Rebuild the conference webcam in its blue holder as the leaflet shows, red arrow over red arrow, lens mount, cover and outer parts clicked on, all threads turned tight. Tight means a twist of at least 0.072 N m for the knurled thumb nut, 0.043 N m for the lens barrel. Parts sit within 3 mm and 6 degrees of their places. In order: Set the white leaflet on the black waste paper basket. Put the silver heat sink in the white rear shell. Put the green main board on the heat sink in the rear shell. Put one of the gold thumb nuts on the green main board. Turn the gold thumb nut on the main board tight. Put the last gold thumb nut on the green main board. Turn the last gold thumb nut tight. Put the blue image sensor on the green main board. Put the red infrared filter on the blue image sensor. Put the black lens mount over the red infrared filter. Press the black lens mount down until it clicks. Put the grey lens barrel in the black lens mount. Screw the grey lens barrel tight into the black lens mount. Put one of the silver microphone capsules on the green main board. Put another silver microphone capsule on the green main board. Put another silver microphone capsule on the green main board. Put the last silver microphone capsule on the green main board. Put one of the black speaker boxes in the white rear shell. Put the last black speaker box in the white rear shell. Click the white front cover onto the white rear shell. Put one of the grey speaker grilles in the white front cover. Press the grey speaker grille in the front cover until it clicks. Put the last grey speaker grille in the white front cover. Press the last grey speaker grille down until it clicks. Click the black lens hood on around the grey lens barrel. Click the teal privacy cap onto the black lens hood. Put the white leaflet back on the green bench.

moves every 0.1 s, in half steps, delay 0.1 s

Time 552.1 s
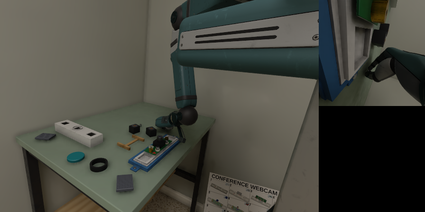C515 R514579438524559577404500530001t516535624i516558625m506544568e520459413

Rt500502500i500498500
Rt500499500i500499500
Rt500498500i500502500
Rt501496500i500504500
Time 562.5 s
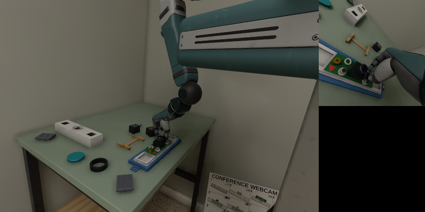C515 R506573398506600507430499572007t515530624i516560626m507544563e506439403

Rt500497501
hold
R500498500
R498496499t500496501
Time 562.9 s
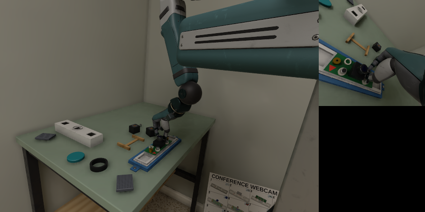C515 R506573398506600507430499572007t515530624i516560626m507544563e506439403

R498492499
R500488500
R499484502t500501500i500502500m500500501
R498482501t500505499m500500505
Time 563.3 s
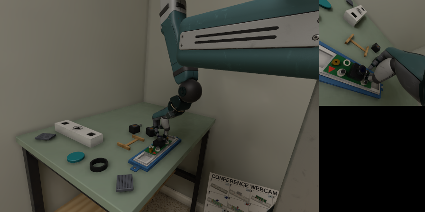C515 R506570398506600507430499571010t515527625i515560626m507544563e506436402

R498486501m500500504
Rm499500507
hold
Rm500500505
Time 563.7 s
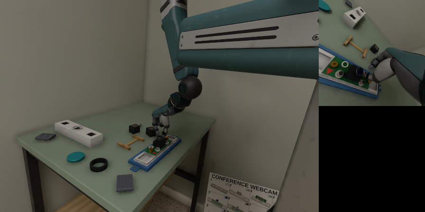C515 R506568398506600507430499571006t515531624i516562626m506543570e506434402

hold
Rm500500502
hold
Rm500500501
R500498500m500500501
R497494503499502502500
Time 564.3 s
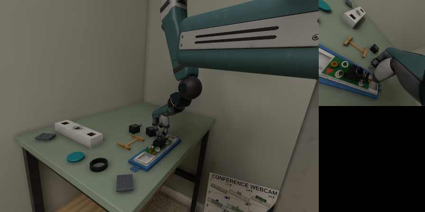C515 R506568398506600507430499571006t515532624i516562626m506543574e506434402

R493490513498504501500
R483492535497510503500
R472496559494516507500t500496500i500504499
R460498580493522511500
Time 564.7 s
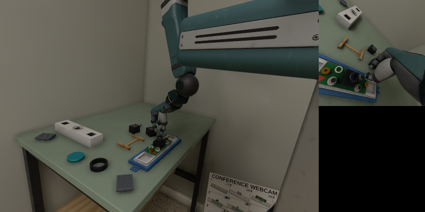C515 R503567403504600505434499575006t515532624i516562626m506543574e507431402

R453500593491526512500
R451500599491526512500
R451498599493526513500
R452498597493524513500
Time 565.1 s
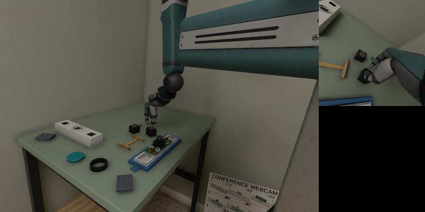C515 R491567425494600498451499587012t515528624i516566625m506543574e512427403

R455502592493522513500
R464514575495518511500
R473526555496514507500
R485530531499508504500
